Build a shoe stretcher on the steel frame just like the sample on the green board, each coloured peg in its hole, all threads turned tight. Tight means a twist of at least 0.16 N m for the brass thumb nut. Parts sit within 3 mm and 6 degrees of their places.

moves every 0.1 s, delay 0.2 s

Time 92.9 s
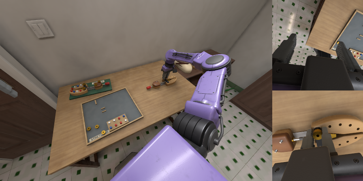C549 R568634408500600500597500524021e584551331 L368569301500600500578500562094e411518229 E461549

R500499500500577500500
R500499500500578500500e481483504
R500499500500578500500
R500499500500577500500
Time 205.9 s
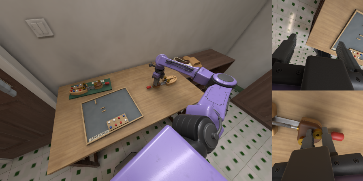C549 R544632387500600500435500424022e598571323 L368568301500600500578500562094e411518229 E461549

R500500500501525500500
R500500500500548500500
R500500500500567500500
R500500499500574500500
R500500499500577500500
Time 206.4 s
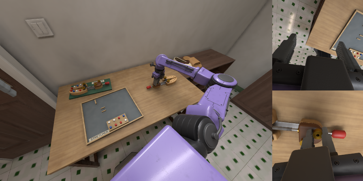C549 R544632387500600500415500448022e598571323 L368568301500600500578500562094e411518229 E461549

R500500499500577500500
R500500499500577500500
R500500499500577500500
R500500499500577500500
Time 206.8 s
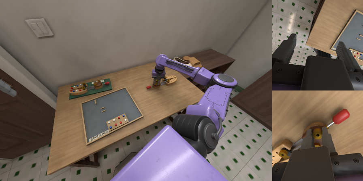C549 R544632387500600500405500530022e598572323 L368568301500600500578500562094e411518229 E461549

R499500499500577500500
R499500500500577500500
R499500500500578500500
R499500500500578500500
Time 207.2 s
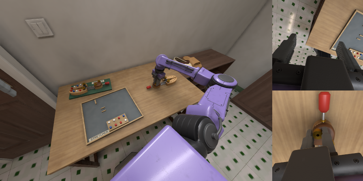C549 R544632387500600500462500592022e598571323 L368568301500600500578500562094e411518229 E461549

R499500500500578500500
R499500500500577500500
R499500500500577501500
R500500500500577501500
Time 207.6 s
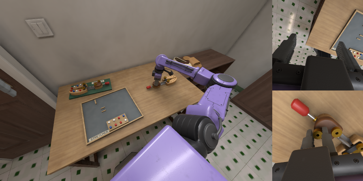C549 R544632387500600500547500588022e598571323 L368568301500600500578500562094e411518229 E461549

R500500500500577500500
R500500500500577500500
R500500500500577500500
R500500501501578500500
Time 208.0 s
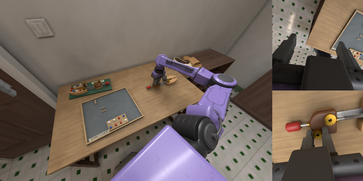C549 R544632387500600500598500522022e598571323 L368568301500600500578500562094e411518229 E461549

R500500501501578500500
R500500501500578500500
R500500500500573500500
R500500500500553500500
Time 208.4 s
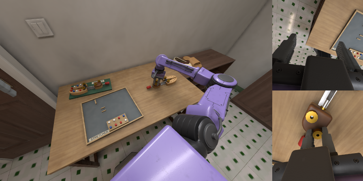C549 R544632387500600500579500439022e598571323 L368568301500600500578500562094e411518229 E461549

hold
hold
hold
hold
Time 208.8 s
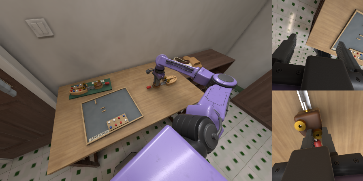C549 R544632387500600500534500406022e598571323 L368568301500600500578500562094e411518229 E461549

R500500500500500500510
R500500500500500500507
hold
hold
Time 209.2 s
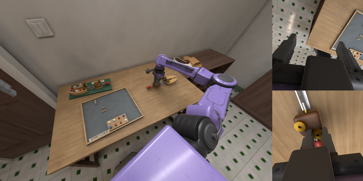C549 R544632387500600500533500406030e598571323 L368568301500600500578500562094e411518229 E461549

R500500500500497500500
R500500500500477500500
R500500500500454500500
R500499500500436500500
R500499500500428500500
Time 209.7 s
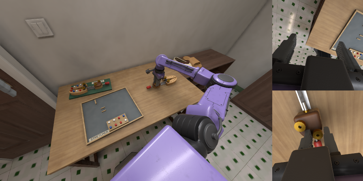C549 R544632387500600500544500410029e598571323 L368568301500600500578500562094e411518229 E461549

R500500500500427500500
R500500500500426500500
R500500500500426500500
R500500500500426500500
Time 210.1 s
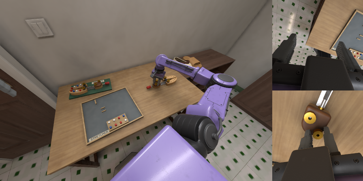C549 R544632387500600500595500468029e598571323 L368568301500600500578500562094e411518229 E461549

R500500499500426500500
R500500499500426500500
R500500500500426500500
R500500500500426500500
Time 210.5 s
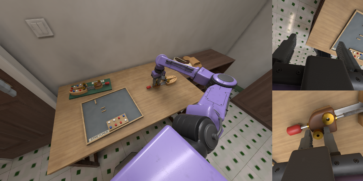C549 R544632387500600500587500549029e598571323 L368568301500600500578500562094e411518229 E461549

R500500500500426500500
R500500500500426500500
R500500500500426500500
R500499500500426500500
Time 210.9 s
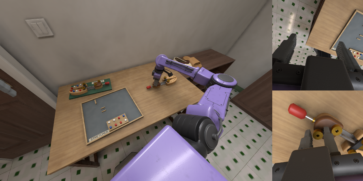C549 R544632387500600500522500597029e598571323 L368568301500600500578500562094e411518229 E461549

R500499500500426500500
R500499500500426500500
R500500500500426500500
R500500500500429500500
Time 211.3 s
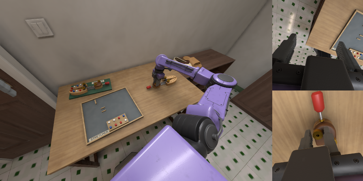C549 R544632387500600500443500582029e598571323 L368568301500600500578500562094e411518229 E461549

R500500500500449500500
R500500500500471500500
hold
hold
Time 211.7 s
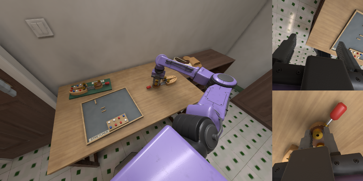C549 R544632387500600500403500523029e598571323 L368568301500600500578500562094e411518229 E461549

hold
hold
R500500499500501500471
hold
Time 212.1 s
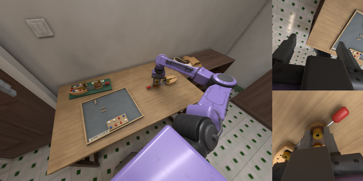C549 R544632387500600500402500518029e598571323 L368568301500600500578500562094e411518229 E461549

hold
hold
R500500499500512500500
R500500499500534500500
R500501499500556500500
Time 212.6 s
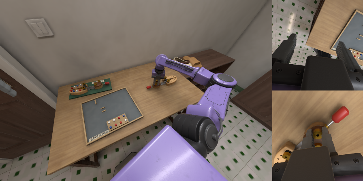C549 R544632387500600500402500519022e598571323 L368568301500600500578500562094e411518229 E461549

R500501499500569500500
R500501500501573500500
R500502500501573500500
R500502500500573500500
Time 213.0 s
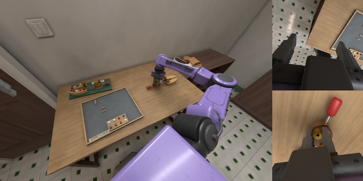C549 R544632387500600500429500571022e598571323 L368568301500600500578500562094e411518229 E461549

R500502500500573500500
R500502500500574500500
R500502500500574500500
R500502500500574500500
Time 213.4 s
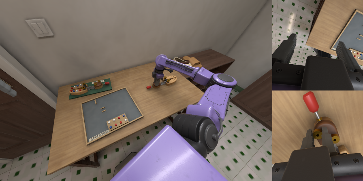C549 R544632387500600500504500600022e598571323 L368568301500600500578500562094e411518229 E461549

R500502500500573500500
R500503500500573500500
R500503500500574500500
R500503500500574500500
